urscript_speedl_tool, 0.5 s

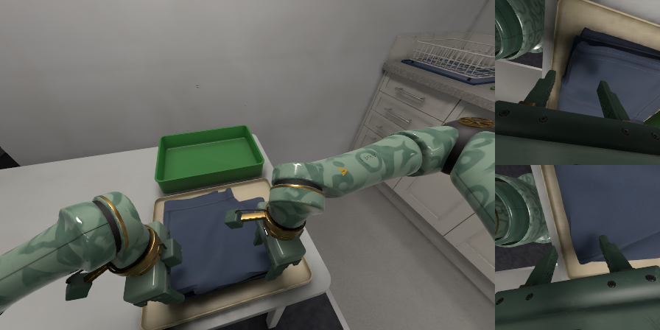R 37 423 177, -17 98 -5, -30 0 95, 65. L -141 419 137, 17 98 6, -29 -1 96, 65. Base. Head -15 42. Camera 526, 0 67 74, 100 0 0

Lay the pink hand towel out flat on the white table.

speedl(in_tool([-0.046, 0.019, -0.071, 0.06, -0.15, -0.40]), a=5) # right
rq_move(103) # right
speedl(in_tool([0.037, 0.026, -0.071, -0.01, 0.16, -0.27]), a=5) # left
rq_move(103) # left
set_base([0.000, 0.000, 0.000])
set_head([0.00, 0.00])
